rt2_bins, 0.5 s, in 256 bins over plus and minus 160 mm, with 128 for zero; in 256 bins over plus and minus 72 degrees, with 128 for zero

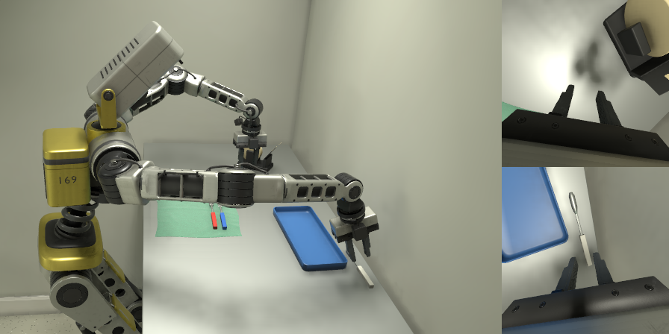R 634 -417 74, 34 -6 -94, 93 -14 34, 30. L 545 199 63, 0 0 -100, 100 -2 0, 42. Base. Camera -84 -1338 795, 35 84 -41, 93 -35 9

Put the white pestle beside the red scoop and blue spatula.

0 142 128 90 128 129 129 186 128 128 128 128 128 128 158 128 128 128
